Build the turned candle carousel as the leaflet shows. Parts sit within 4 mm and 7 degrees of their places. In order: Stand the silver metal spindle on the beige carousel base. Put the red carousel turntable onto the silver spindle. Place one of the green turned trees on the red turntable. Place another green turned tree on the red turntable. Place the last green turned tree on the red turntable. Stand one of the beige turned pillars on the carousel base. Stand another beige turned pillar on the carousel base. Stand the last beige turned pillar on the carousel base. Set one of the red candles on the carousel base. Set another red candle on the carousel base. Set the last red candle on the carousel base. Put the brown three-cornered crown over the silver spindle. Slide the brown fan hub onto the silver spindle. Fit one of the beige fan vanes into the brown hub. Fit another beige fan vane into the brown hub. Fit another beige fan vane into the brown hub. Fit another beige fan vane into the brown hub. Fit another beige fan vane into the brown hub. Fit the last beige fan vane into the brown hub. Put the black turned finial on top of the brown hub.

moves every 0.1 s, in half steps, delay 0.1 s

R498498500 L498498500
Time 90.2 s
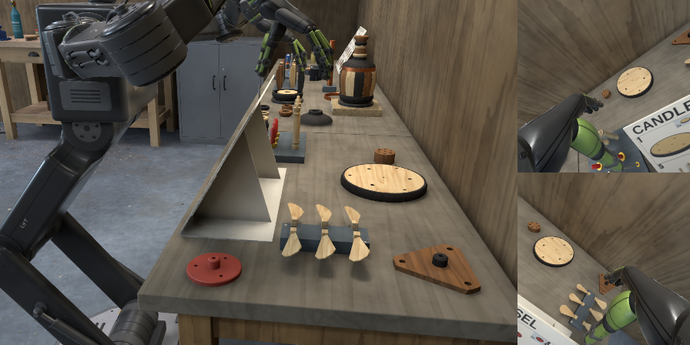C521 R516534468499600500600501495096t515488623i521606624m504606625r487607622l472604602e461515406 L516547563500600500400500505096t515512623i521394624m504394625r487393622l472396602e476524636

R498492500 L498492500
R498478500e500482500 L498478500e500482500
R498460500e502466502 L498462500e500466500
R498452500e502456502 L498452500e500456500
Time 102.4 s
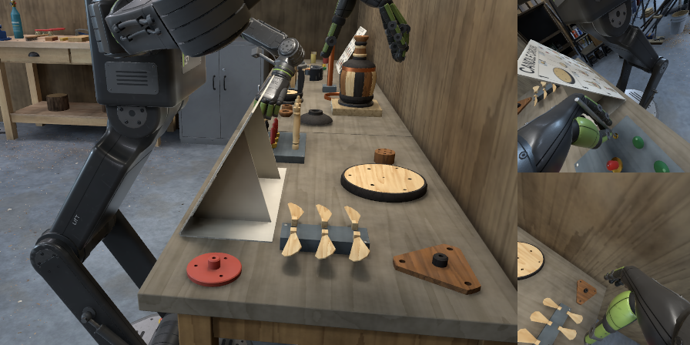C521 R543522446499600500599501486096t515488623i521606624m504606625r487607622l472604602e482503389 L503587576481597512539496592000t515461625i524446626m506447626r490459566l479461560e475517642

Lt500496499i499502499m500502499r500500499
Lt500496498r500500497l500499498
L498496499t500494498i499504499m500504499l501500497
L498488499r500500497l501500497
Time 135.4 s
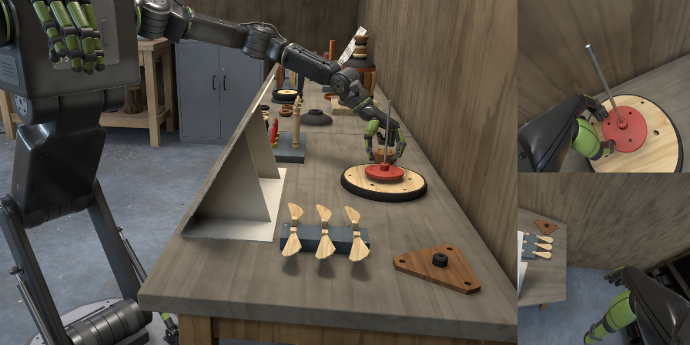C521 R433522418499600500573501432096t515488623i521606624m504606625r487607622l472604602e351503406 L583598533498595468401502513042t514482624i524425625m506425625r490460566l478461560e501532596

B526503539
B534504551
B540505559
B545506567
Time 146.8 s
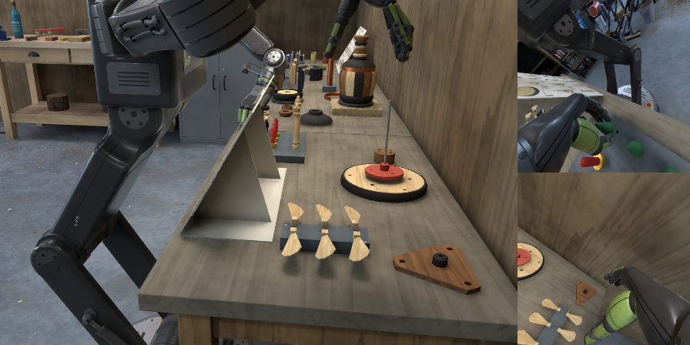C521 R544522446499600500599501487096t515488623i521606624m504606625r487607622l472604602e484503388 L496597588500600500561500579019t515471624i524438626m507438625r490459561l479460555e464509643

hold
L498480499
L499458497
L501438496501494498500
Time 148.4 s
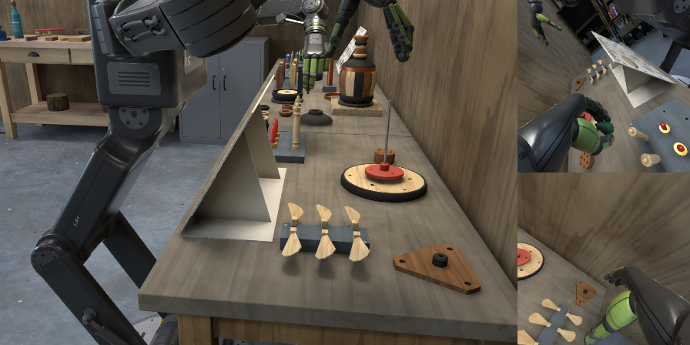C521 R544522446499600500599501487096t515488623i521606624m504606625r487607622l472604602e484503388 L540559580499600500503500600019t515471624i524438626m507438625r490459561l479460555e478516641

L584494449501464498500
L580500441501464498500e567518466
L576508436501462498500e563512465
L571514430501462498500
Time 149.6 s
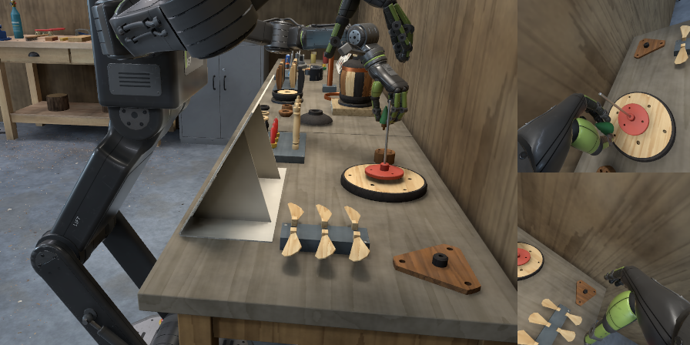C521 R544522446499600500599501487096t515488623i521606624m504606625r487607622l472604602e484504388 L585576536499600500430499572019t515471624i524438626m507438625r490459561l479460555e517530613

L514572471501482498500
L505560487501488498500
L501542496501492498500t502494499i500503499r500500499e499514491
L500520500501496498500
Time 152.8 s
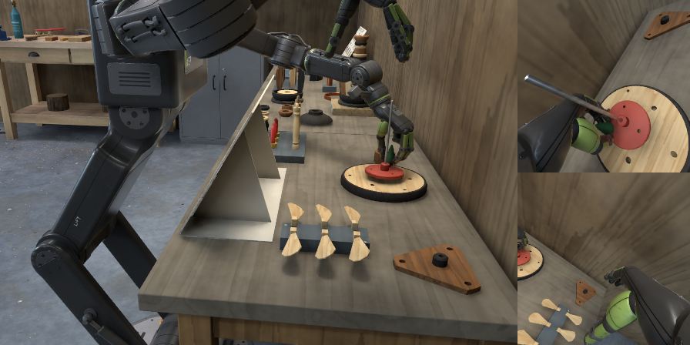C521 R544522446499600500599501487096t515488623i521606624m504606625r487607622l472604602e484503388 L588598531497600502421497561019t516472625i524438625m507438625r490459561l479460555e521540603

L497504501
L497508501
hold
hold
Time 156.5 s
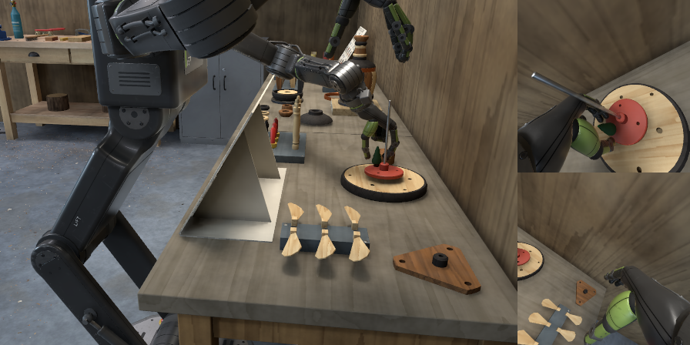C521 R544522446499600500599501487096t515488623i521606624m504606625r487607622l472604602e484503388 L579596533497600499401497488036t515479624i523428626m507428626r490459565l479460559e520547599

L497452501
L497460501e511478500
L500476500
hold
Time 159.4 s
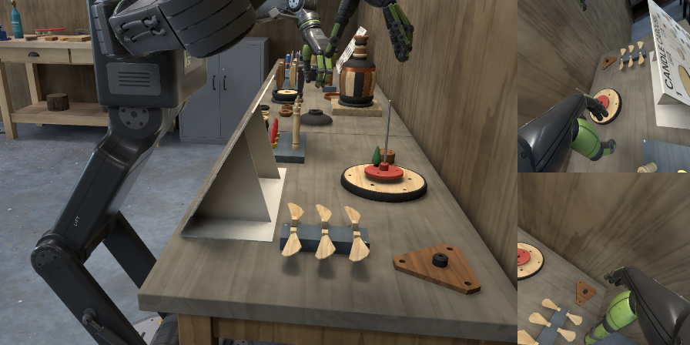C521 R544522446499600500599501487096t515488623i521606624m504606625r487607622l472604602e484504388 L539555567499600502458498591043t515482624i524424626m507424626r490460566l479461559e479516640

L458502536500536500500
L458504536500536500500
L456506535500536500500
L456508535500536500500
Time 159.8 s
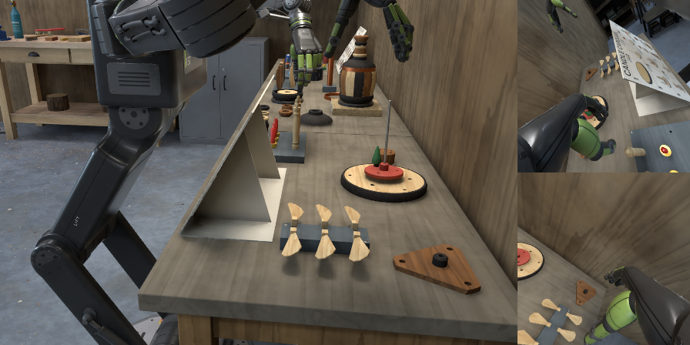C521 R544522446499600500599501487096t515488623i521606624m504606625r487607622l472604602e484504388 L530556575500600502483498599043t515482624i524424626m507424626r490460566l479461559e470511643

L456512535499536502500
L456514535499536502500
L456514535500536500500
L456518533500536500500e478492501
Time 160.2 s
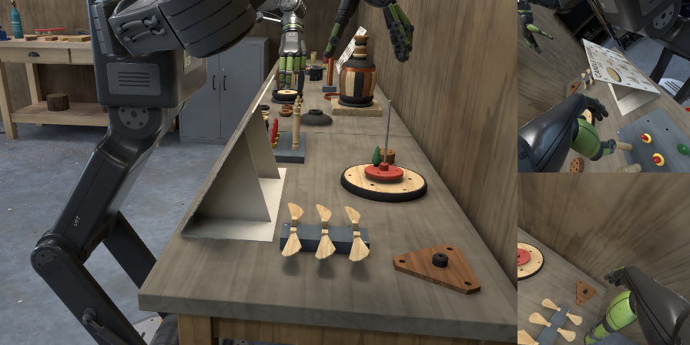C521 R544522446499600500599501487096t515488623i521606624m504606625r487607622l472604602e484504388 L520559583500600501511499599043t515482624i524424626m507424626r490460566l479461559e463507643

L456522535500536500500e478494501
L458524536500534500500e478494501
L456528535500534500500
L458534534502536501500
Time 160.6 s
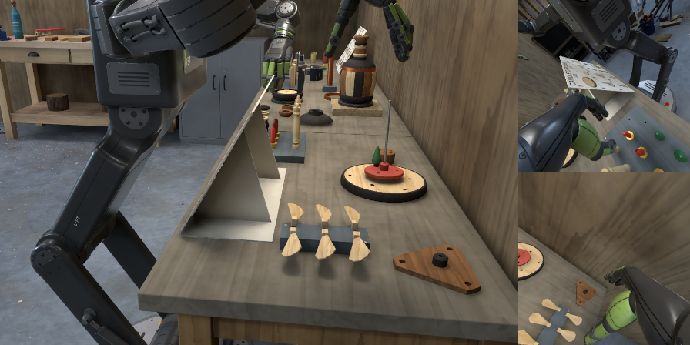C521 R544522446499600500599501487096t515488623i521606624m504606625r487607622l472604602e484503388 L511564590501600500536499593043t515482624i524424626m507424626r490460566l479461559e458505643

L459540532502536501500
L462546531499536502500
L464554530499536502500
L467562527500534500500
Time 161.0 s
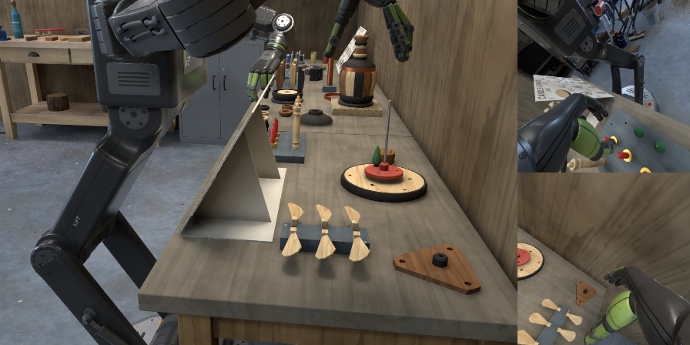C521 R544522446499600500599501487096t515488623i521606624m504606625r487607622l472604602e484504388 L503574598500600500560500580043t515482624i524424626m507424626r490460566l479461559e456503643

L474566519500530500500
L483562511502528501500
L490550505502522501500
L495536502500514500500
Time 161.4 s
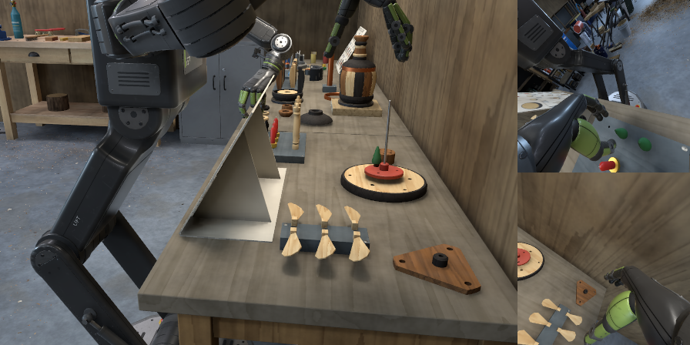C521 R544522446499600500599501487096t515488623i521606624m504606625r487607622l472604602e484504388 L498588602500600500577500564043t515482624i524424626m507424626r490460566l479461559e460505643

L498518499
hold
L496498499
hold
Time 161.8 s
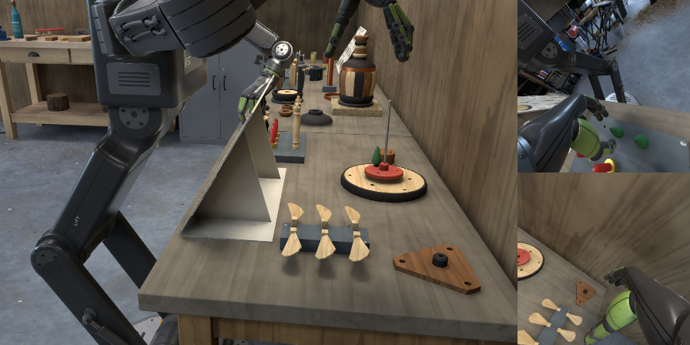C521 R544522446499600500599501487096t515488623i521606624m504606625r487607622l472604602e484504388 L498592602500600500579500561043t515482624i524424626m507424626r490460566l479461559e463508643

hold
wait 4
L500514500
L500530500
L500538500
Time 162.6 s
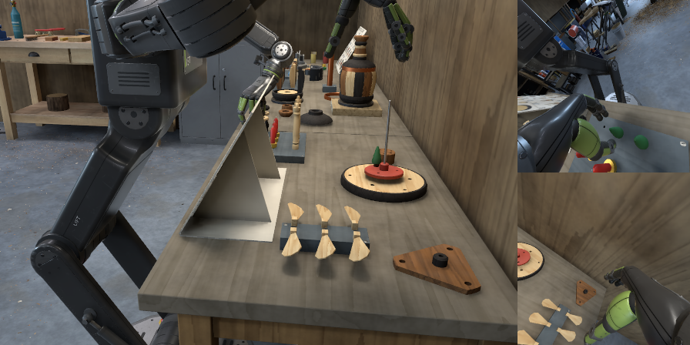C521 R544522446499600500599501487096t515488623i521606624m504606625r487607622l472604602e484504388 L498593602500600500579500561043t515482624i524424626m507424626r490460566l479461559e463508643

L498538499
L498530499
L498522499
L498516499
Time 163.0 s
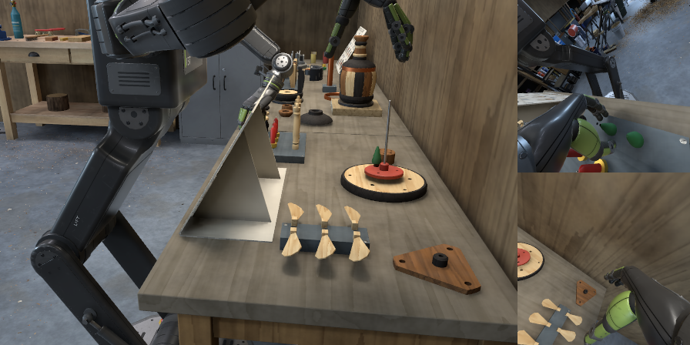C521 R544522446499600500599501487096t515488623i521606624m504606625r487607622l472604602e484504388 L498601602499600500579501561043t515482624i524424626m507424626r490460566l479461559e467511643

L498512499
hold
hold
hold
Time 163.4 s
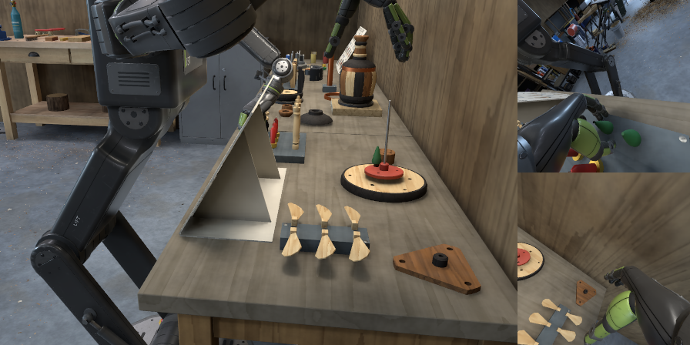C521 R544522446499600500599501487096t515488623i521606624m504606625r487607622l472604602e484504388 L498604602500600500579500561043t515482624i524424626m507424626r490460566l479461559e468513643

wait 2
L499498497
hold
L497496497
L497496497
hold
Lt500495500i500506500m500506500
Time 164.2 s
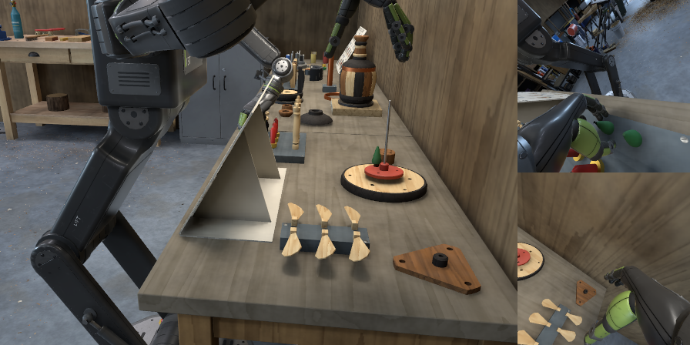C521 R544522446499600500599501487096t515488623i521606624m504606625r487607622l472604602e484504388 L498604602500600500579500561043t515482624i524424626m507424626r490460566l479461559e468513643

hold
L498498499t500495500i500506500m500506500
Lt500496500i500506500m500506500
Lt500496500i500506500m500506500
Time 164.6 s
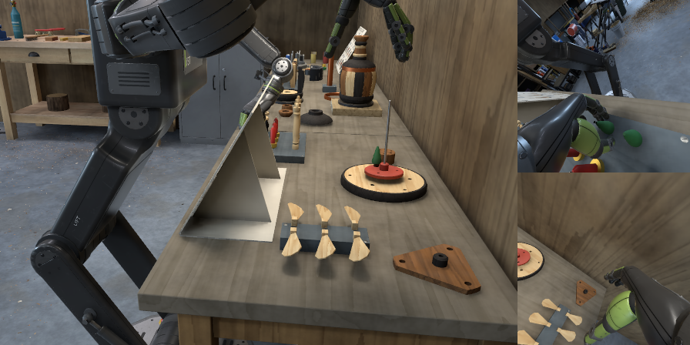C521 R544522446499600500599501487096t515488623i521606624m504606625r487607622l472604602e484504388 L498604602500600500579500561032t515477624i524430626m507430626r490460566l479461559e468513643

Li500506500m500506500
Lt500496500i500506500m500506500
Lt500496500i500506500m500506500
Lt500496500i500502500m500506500
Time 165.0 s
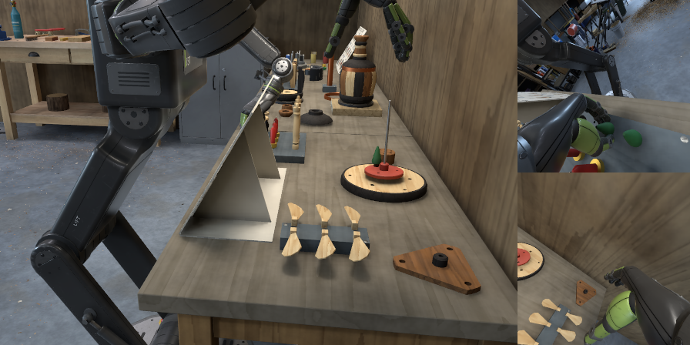C521 R544522446499600500599501487096t515488623i521606624m504606625r487607622l472604602e484504388 L498604602500600500579500561021t515473624i524437626m507438626r490460566l479461559e468513643

Lt500498500i500503499m500502499
Lt500495498i499503498m499502498r500499498l500500498
L500494500t500495499r500500497
L498486499r500500497l500500497
L498478499r500500497
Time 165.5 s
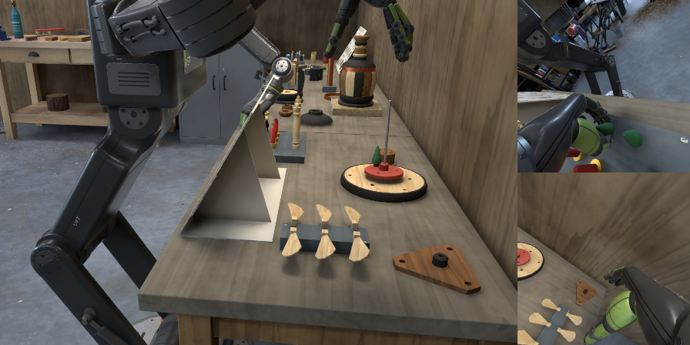C521 R544522446499600500599501487096t515488623i521606624m504606625r487607622l472604602e484504388 L498604602500600500579500561019t515473624i524438625m506439625r490460564l479461558e468512643

L496474499
L496472499i500503500m500501500r500499498l500499499
L498472499
L499482497
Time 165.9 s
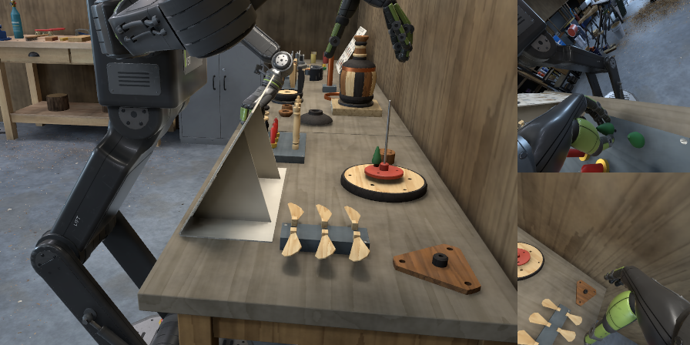C521 R544522446499600500599501487096t515488623i521606624m504606625r487607622l472604602e484504388 L498599602500600500579500561019t515473625i523438625m506439625r490460562l478461556e466510643

hold
hold
L498498499
L498494499
L499480497501498498500
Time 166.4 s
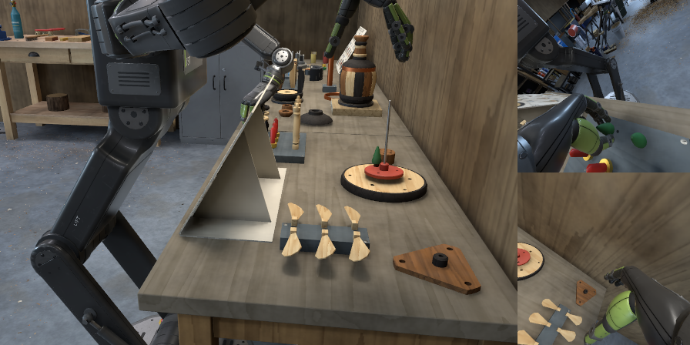C521 R544522446499600500599501487096t515488623i521606624m504606625r487607622l472604602e484504388 L498597602500600500579500561019t515473625i524438626m506439626r490459561l478460555e465509643

L501462496501496498500
L508440488501492498500
L518424479503488499500
L533418467503484499500
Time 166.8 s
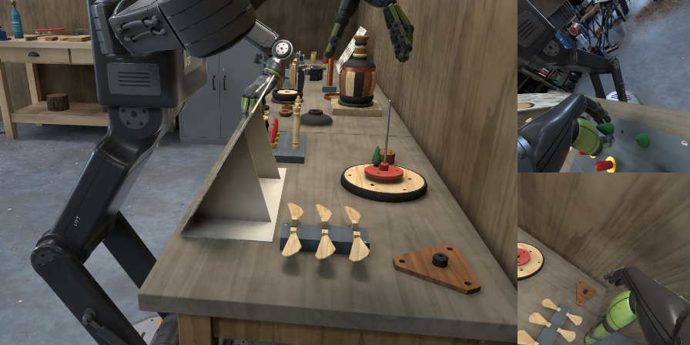C521 R544522446499600500599501487096t515488623i521606624m504606625r487607622l472604602e484504388 L499589601501600500577499564019t515473625i524438626m506439626r490459561l478460555e462507643

L545422457500482500500
L555428447500480500500
L560436445503478499500
L564444440503478499500
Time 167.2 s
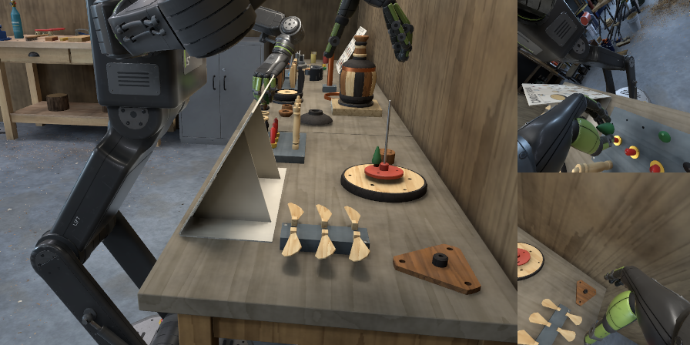C521 R544522446499600500599501487096t515488623i521606624m504606625r487607622l472604602e484504388 L509573592501600502568498573019t515473625i524438626m506439626r490459561l478460555e465509643

L566450439503478499500
L567454437501476496500
L569458435501474496500e578526472
L570464434503474499500e579516469
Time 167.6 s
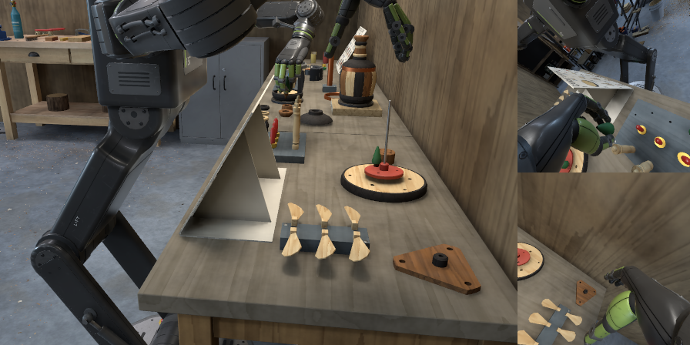C521 R544522446499600500599501487096t515488623i521606624m504606625r487607622l472604602e484504388 L524561579502600504554496584019t515473625i524438626m506439626r490459561l478460555e480517640

L570468434503474499500e582516459
L573470432503474497500e580518454
L573472432503474497500e577512449
L573474432503476497500e574504446
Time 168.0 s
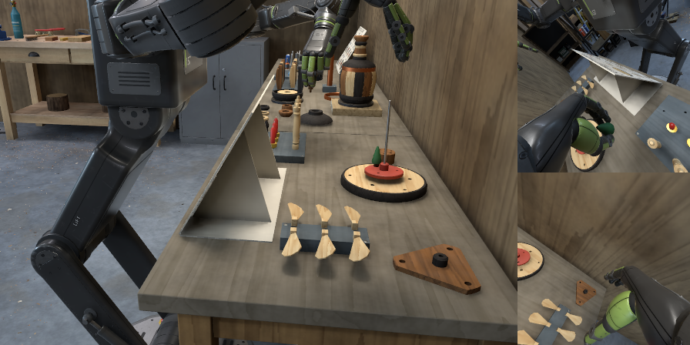C521 R544522446499600500599501487096t515488623i521606624m504606625r487607622l472604602e484503388 L540554565501600506537493593019t515473625i524438626m506439626r490459561l478460555e498521632

L573478432503476497500e572498441
L573480432503476499500e566494439
L575482431503476499500
L575484433503478497500
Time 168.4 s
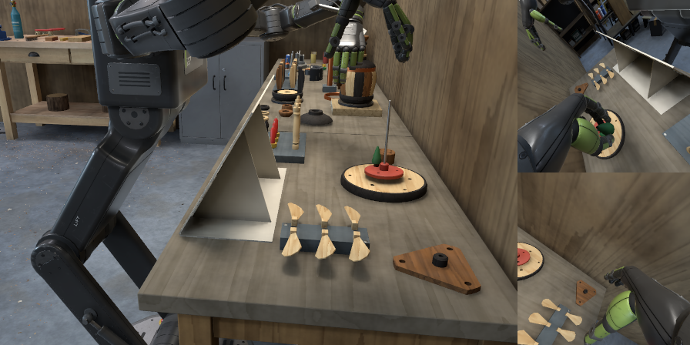C521 R544522446499600500599501487096t515488623i521606624m504606625r487607622l472604602e484503388 L557550550500600509519491598019t515473625i524438626m506439626r490459561l478460555e514521619

L575486433503478497500
L577490432501478498500
L577494432501480498500
L575498433503482499500
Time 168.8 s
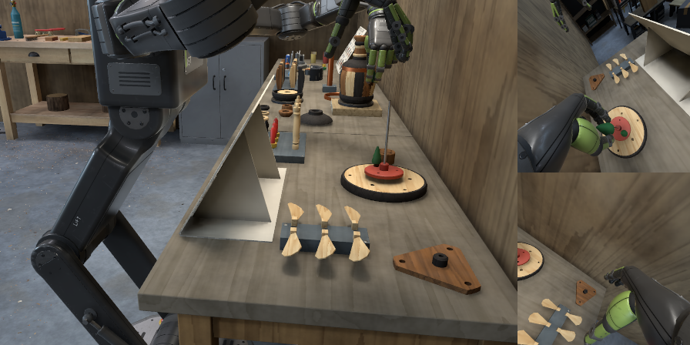C521 R544522446499600500599501487096t515488623i521606624m504606625r487607622l472604602e484503388 L574547535499599511502489599019t515473625i524438626m506439626r490459561l478460555e526518603

L571510438503484499500
L551540457501490496500
L527572478501496496500e506522472
L510594495501498498500
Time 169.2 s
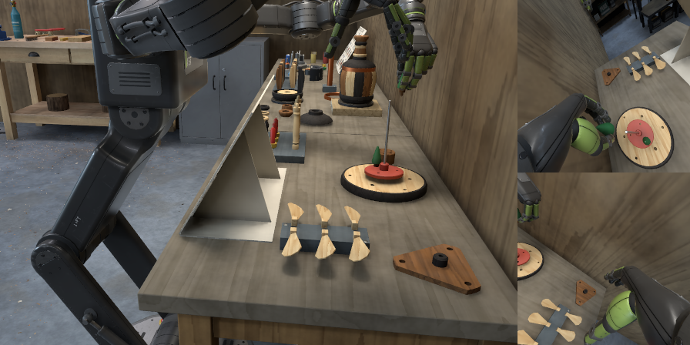C521 R544522445499600500599501487096t515488623i521606624m504606625r487607622l472604602e484503388 L589550522497599512491487599019t515473625i524438626m506439626r490459561l478460555e533517585

L502602505
L498604506
L497600503
L497588501
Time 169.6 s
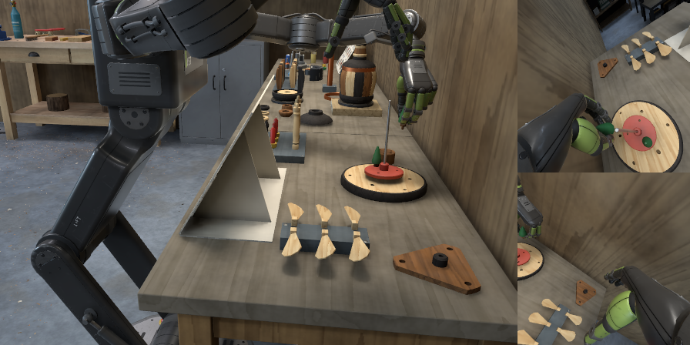C521 R544522446499600500599501487096t515488623i521606624m504606625r487607622l472604602e484503388 L591572522498599513490487599019t515473625i524438626m506439626r490459561l478460555e532527584

L497570501
L497554501
L499538502
L499518502
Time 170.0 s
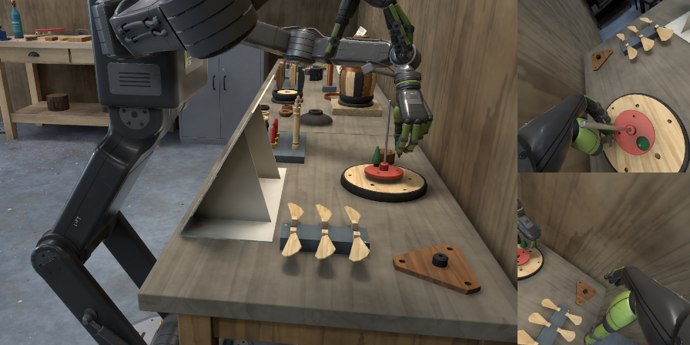C521 R544522445499600500599501487096t515488623i521606624m504606625r487607622l472604602e484503388 L591588521498599513490487599019t515473625i524438626m506439626r490459561l478460555e531535583

L497504501
hold
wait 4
L497498503
hold
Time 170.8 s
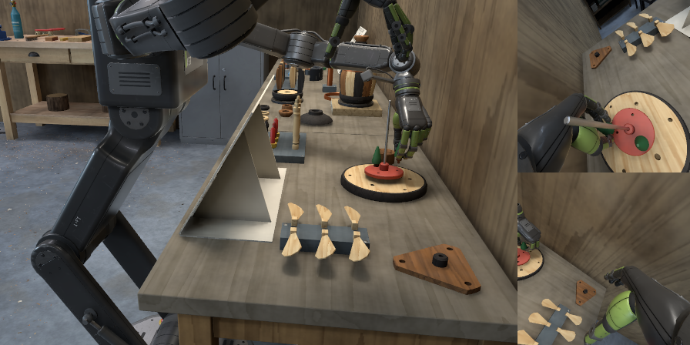C521 R544522445499600500599501487096t515488623i521606624m504606625r487607622l472604602e484503388 L591591522498599513490487599019t515473625i524438626m506439626r490459561l478460555e531536582

hold
hold
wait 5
L497496501500510500500
L497496501500522500500
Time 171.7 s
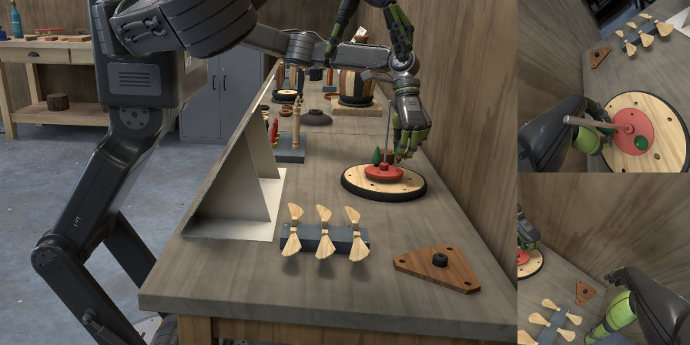C521 R544522446499600500599501487096t515488623i521606624m504606625r487607622l472604602e484503388 L591591522498599513491487599019t515473625i524438626m506439626r490459561l478460555e531536583

L496498501498526499500
L496498501498526499500
L496498501500526500500
L497496501500524500500
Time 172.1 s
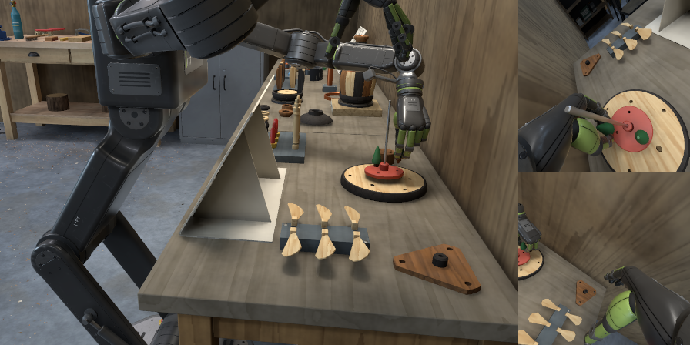C521 R544522445499600500599501487096t515488623i521606624m504606625r487607622l472604602e484503388 L590591522501599512510488599019t515473625i524438626m506439626r490459561l478460555e532536579

L497496501500516500500
hold
hold
hold
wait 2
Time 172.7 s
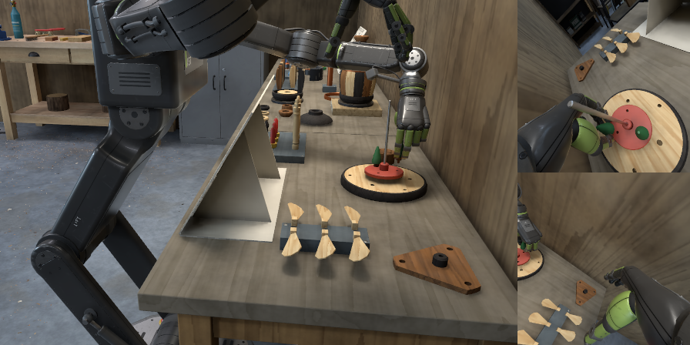C521 R544522445499600500599501487096t515488623i521606624m504606625r487607622l472604602e484503388 L590591522502599512519488597019t515473625i524438626m506439626r490459561l478460555e533535575

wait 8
L498506506
L499514508
L499516508
L499512504
L497510503
